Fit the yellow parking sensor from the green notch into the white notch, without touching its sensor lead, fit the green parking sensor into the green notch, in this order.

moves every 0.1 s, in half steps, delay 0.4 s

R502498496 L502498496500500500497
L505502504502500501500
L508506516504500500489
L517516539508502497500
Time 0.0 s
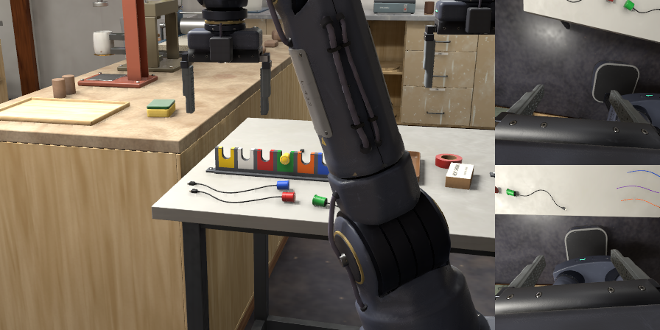C518 R591550498500600500599500484110e639501437 L496560500500600500599500484110e520501426

L523528561512504496491
R503500499 L527536576516504498500
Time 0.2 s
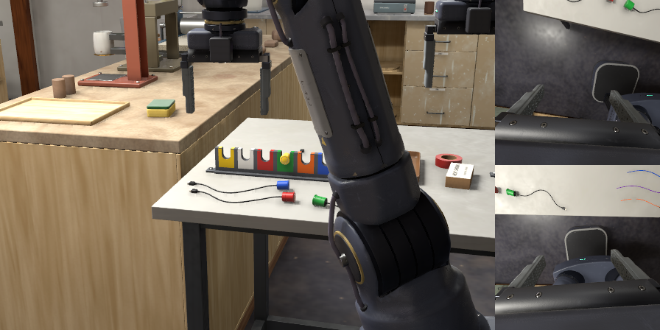C518 R591550498500600500599500484110e639501437 L496560501500600500599500484109e520501426

L530540586519502497490
L533542589519502495500
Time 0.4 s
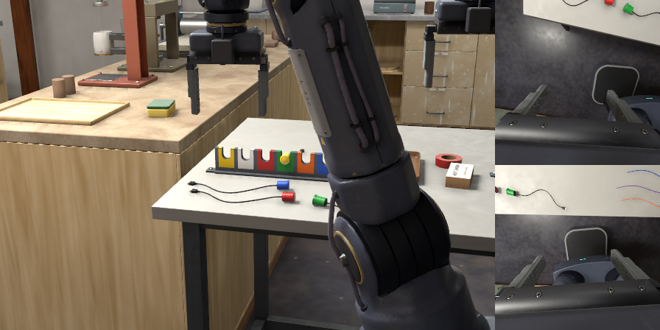C518 R591550498500600500599500484110e639501437 L498562505501600503599499484099e520502428

L534542592519504495491
L533542593520504498500
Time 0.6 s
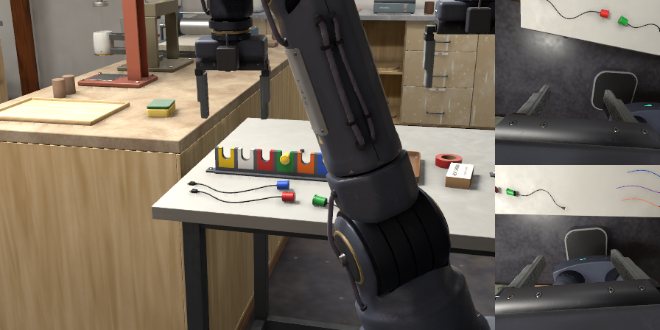C518 R591550498500600500599500484110e639501437 L501566513502600508598499482090e519502433

L533540593520504498490
L533540593521504496500
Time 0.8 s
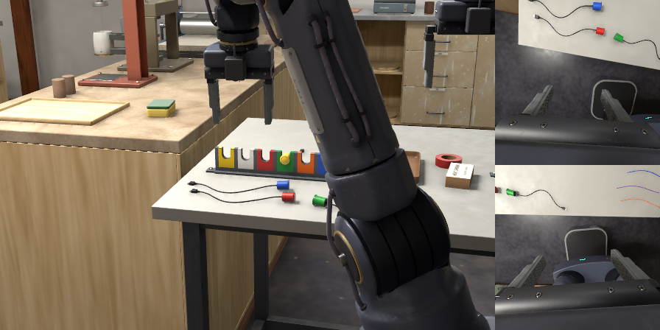C518 R591550498500600500599500484110e639501437 L504571523504599515598499482080e517503438

L533542593521504496491
L533542593521504496500
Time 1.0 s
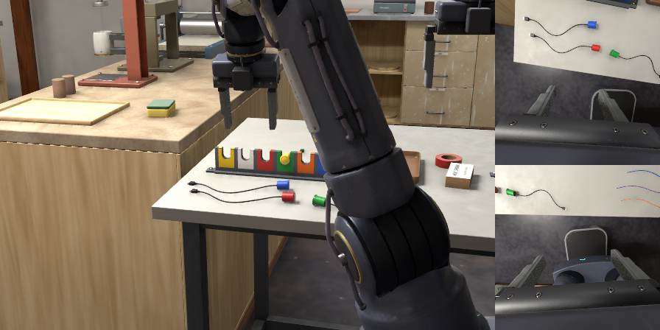C518 R591550498500600500599500484110e639501437 L507576534506598521598499480071e517505445

L533542593520504498492
L531542593520502498500
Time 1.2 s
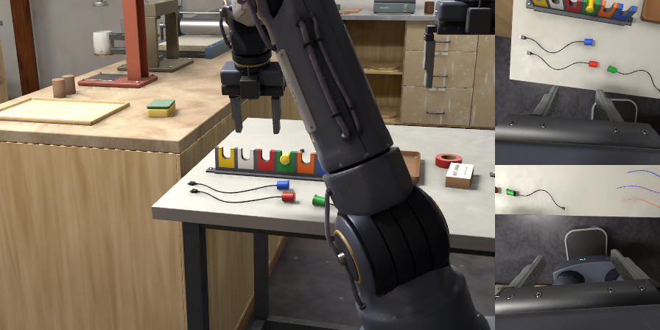C518 R591550498500600500599500484110e639501436 L511580544508596528598498478061e516507451

L530542586519502497495
L527544576516502498500
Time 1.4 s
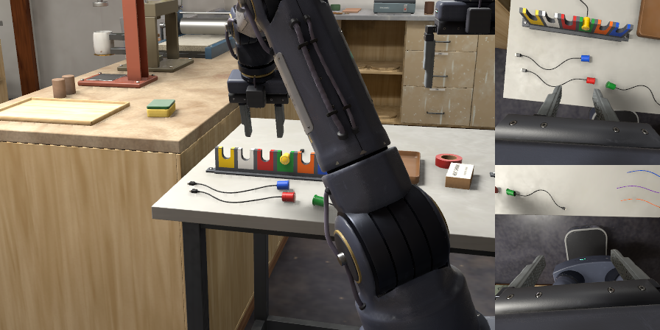C518 R591550498500600500599500484110e639501436 L514585554510593535597498477052e515510458

L522544567513502499500
L516538550511502500500
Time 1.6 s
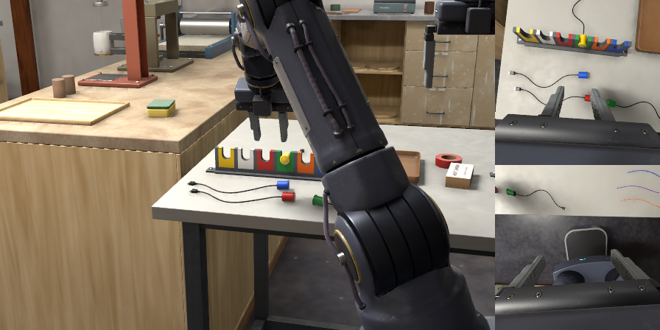C518 R591550498500600500599500484110e639501436 L518590564511591541597499476044e515513465

L511530532
L506520517
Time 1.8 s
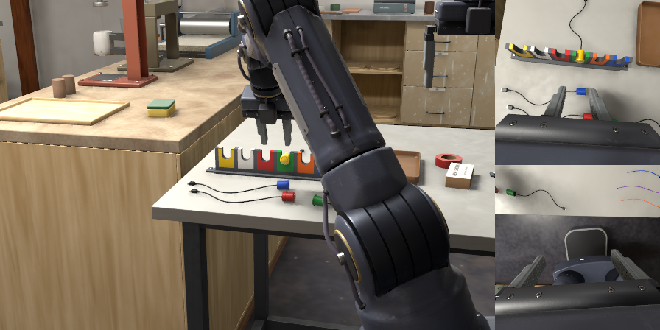C518 R591550498500600500599500484110e639501436 L521595573513588546597499475039e516518472

L505512509
L503506503
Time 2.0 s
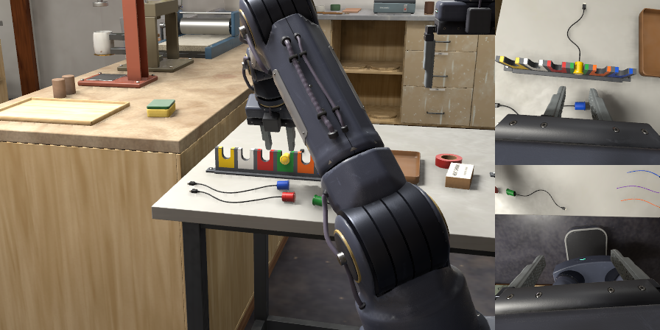C518 R591550498500600500599500484110e639501436 L523600579513586549597500474039e516521477

hold
hold
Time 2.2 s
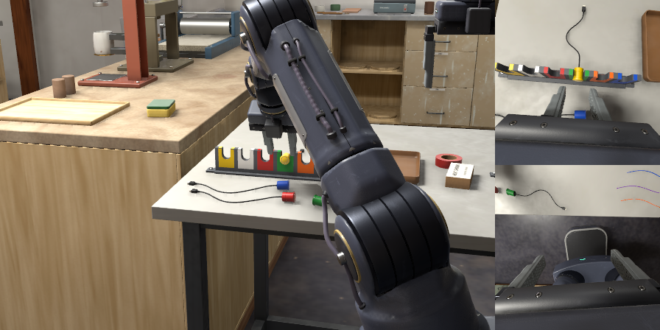C518 R591550498500600500599500484110e639501436 L523602581513586549596500474039e516523479

hold
hold
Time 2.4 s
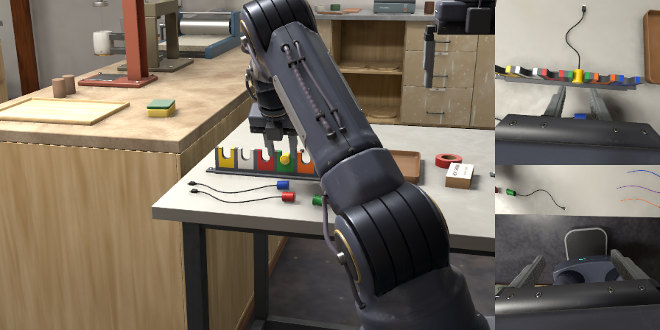C518 R591550498500600500599500484110e639501436 L524603582513586549597500474039e516524480

L502496496
L502496494
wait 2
L503498499
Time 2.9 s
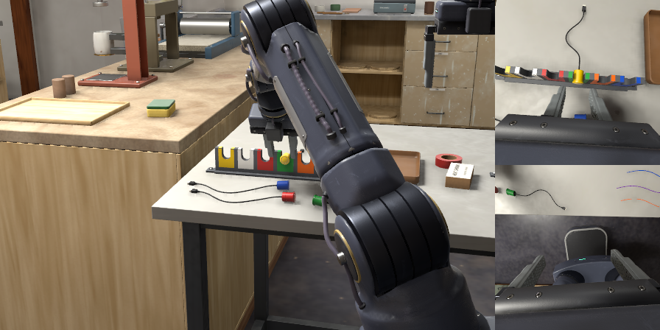C518 R591550498500600500599500484110e639501436 L523603582513586549597500474039e516524480

L503506503
L505516509
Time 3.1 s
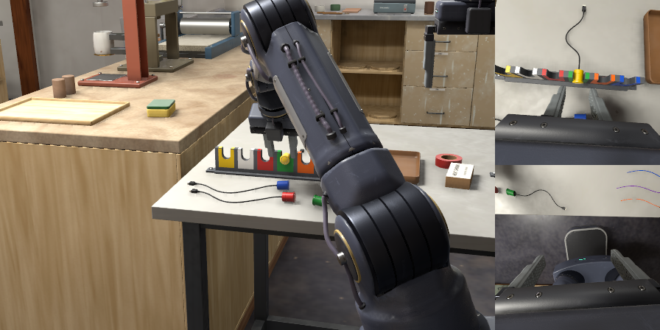C518 R591550498500600500599500484110e639501436 L523603581513586549597500474039e516523479

L504522510
L504520510
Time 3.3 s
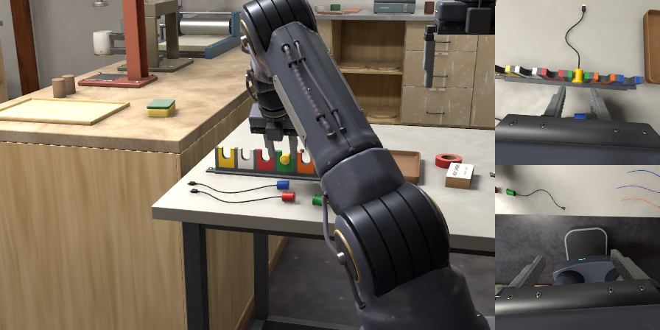C518 R591550498500600500599500484110e639501436 L524603581513586549597500474039e516524479

L503512508
L503508503
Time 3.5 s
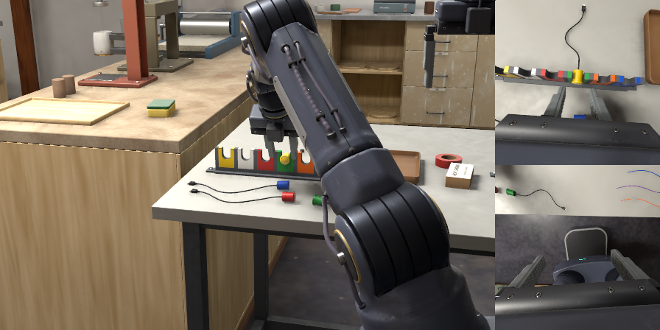C518 R591550498500600500599500484110e639501436 L524605582513586549596500474039e516525481

L504504502500500500500
hold
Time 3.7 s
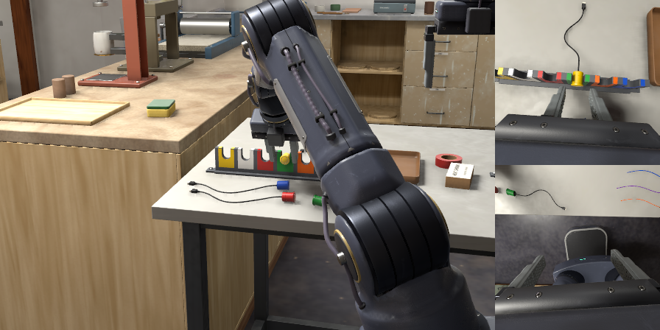C518 R591550498500600500599500484110e639501436 L524608584513586549597500474039e517526483

hold
L501498498500500500461
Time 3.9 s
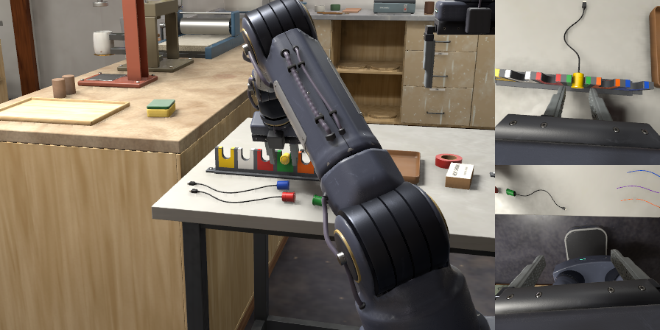C518 R591550498500600500599500484110e639501436 L524609585513586549597500474039e517527483

hold
hold
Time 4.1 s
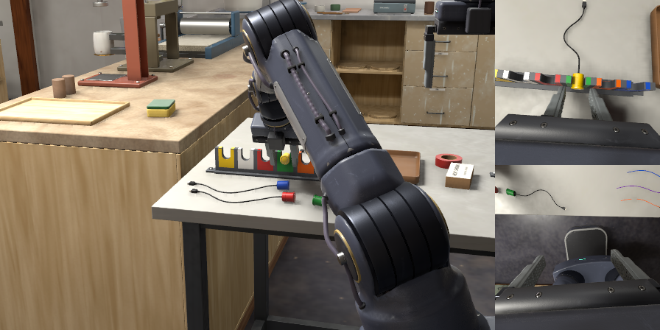C518 R591550498500600500599500484110e639501436 L525609585513586549597500474039e517528484

hold
hold
hold
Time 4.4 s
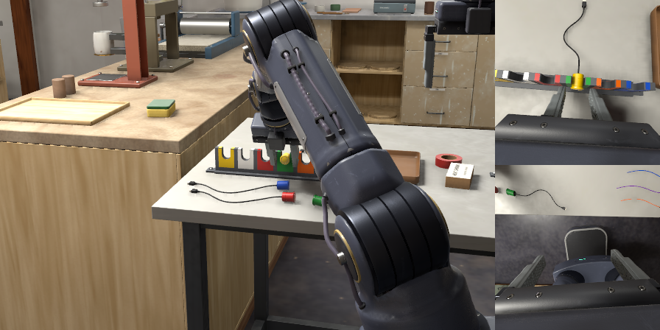C518 R591550498500600500599500484110e639501436 L525609585513586549597500474038e517528484

hold
hold
